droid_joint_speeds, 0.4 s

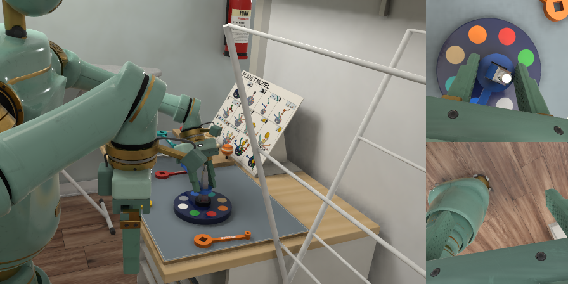R joints 139 88 -109 134 149 -128 93, 338 -367 245, 0 0 -100, 0 -100 0, 110. L joints 69 44 -69 110 90 -77 -158, 512 104 84, 23 -45 -87, -88 -48 1, 42. Torso joints 253. Base. Camera 353 -890 601, 16 92 -36, 99 -15 7

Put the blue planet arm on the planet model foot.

[0.00, 0.00, 0.00, 0.00, 0.00, 0.00, 0.00, 0.00, -0.13, -0.02, -0.02, -0.07, -0.17, 0.13, -0.08, 0.71, 0.000, 0.000, 0.000, 0.000]
